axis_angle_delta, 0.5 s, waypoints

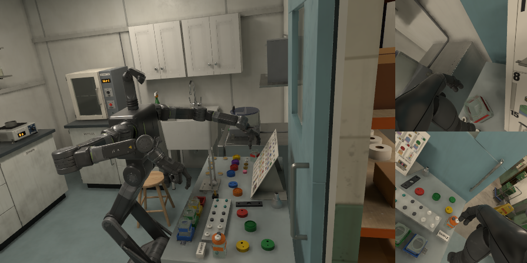R 350 -420 302, 0 1 -100, 100 2 0, 68, tips 15 5 124, 24 88 125, 6 88 125, -10 40 66, -22 39 59. L 624 447 121, 0 0 -100, -53 -85 0, 78, tips 15 0 124, 24 -93 126, 6 -93 125, -10 -41 66, -22 -39 59. Base. Camera 720 -1376 867, -25 92 -32, 97 23 -10

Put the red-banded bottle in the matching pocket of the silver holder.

right position: 0.0 0.0 0.0; rotation: 0.21 -0.98 -0.02 0.1; gripper: 6.8; thumb: 0.0 0.0 0.0; index: 0.0 0.0 0.0; middle: 0.0 0.0 0.0; ring: 0.0 0.0 0.0; little: 0.0 0.0 0.0
left position: 0.4 -0.3 -6.0; rotation: 0.07 -0.02 -1.00 0.5; gripper: 6.0; thumb: 0.0 -0.9 0.0; index: 0.0 0.9 -0.1; middle: 0.0 1.1 0.0; ring: 0.0 0.0 0.0; little: 0.0 0.0 0.0
base: 0.0 0.0 0.0
